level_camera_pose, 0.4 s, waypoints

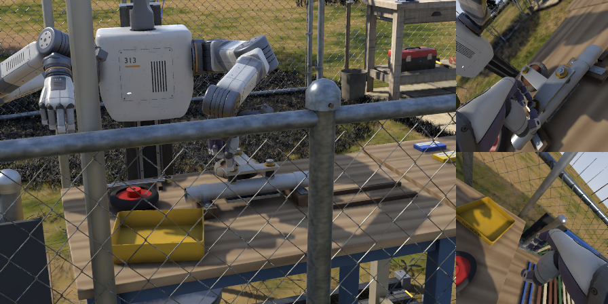R -377 429 1442, 0 100 0, 17 0 -99, 48, tips 15 15 124, 24 78 125, 6 79 125, -10 40 66, -21 39 60. L -6 548 1524, 0 100 0, -2 0 -100, 10, tips 17 -29 106, 17 -65 108, 6 -43 74, -10 -40 66, -22 -40 59. Base. Camera 651, -1 31 95, 100 2 0
R406607611500600500517500401048t500500500i500500500m500500500r500500500l500500500 L499637631500600500498500400010t500500500i500500500m500500500r500500500l500500500 B500500500

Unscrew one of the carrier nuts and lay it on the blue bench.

R406607611500600500517500401049l501500500 L499637631500600500488500401003t500495500i500504500r500500499l501500500
